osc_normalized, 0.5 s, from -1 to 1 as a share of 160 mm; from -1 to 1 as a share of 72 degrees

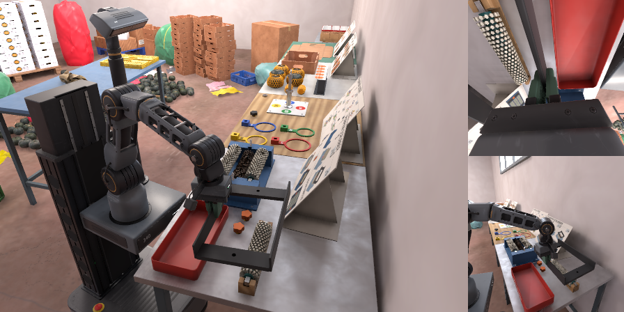R 495 -60 160, 7 3 -100, -97 -24 -8, 6. Base. Camera 907 -654 757, -44 74 -51, 87 50 -1

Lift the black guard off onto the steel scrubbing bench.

[0.698, 0.003, -0.198, 0.002, -0.011, 0.000, 1.00, 0.000, 0.000, 0.000]
